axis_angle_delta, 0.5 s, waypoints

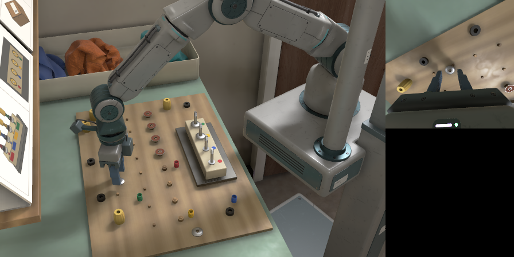R 243 576 39, -1 -1 -100, 75 -66 0, 38. Base. Camera -543 916 867, 63 -46 -63, -59 -81 0

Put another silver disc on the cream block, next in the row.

position: 0.0 0.0 -1.6
base: 0.0 0.0 0.0
